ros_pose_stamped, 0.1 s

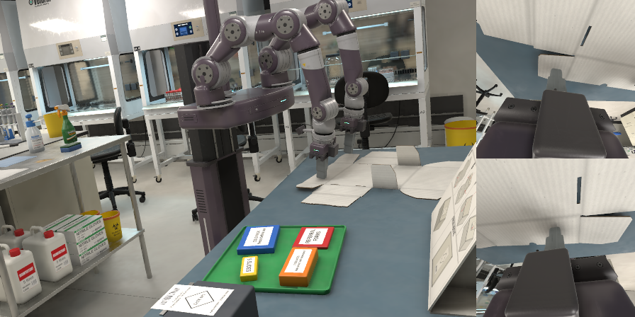R 353 -65 20, -23 13 -97, 2 -99 -14, 0. L 347 155 45, -22 -3 -98, 4 -100 2, 0. Base. Camera 1085 -1358 461, -62 75 -23, 78 60 -14
right_pose: {position: {x: 0.3531, y: -0.0654, z: 0.0204}, orientation: {x: -0.991, y: -0.020, z: 0.113, w: 0.068}}
right_gripper: {position: 0.0000}
left_pose: {position: {x: 0.3470, y: 0.1547, z: 0.0448}, orientation: {x: 0.994, y: 0.018, z: -0.109, w: 0.011}}
left_gripper: {position: 0.0000}
base: {forward: 0.0000, left: 0.0000, turn_left: 0.000}

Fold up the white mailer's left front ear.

right_pose: {position: {x: 0.3537, y: -0.0652, z: 0.0195}, orientation: {x: -0.991, y: -0.020, z: 0.112, w: 0.069}}
right_gripper: {position: 0.0004}
left_pose: {position: {x: 0.3456, y: 0.2002, z: 0.0399}, orientation: {x: 0.993, y: 0.022, z: -0.110, w: -0.020}}
left_gripper: {position: 0.0008}
base: {forward: 0.0000, left: -0.0001, turn_left: 0.000}
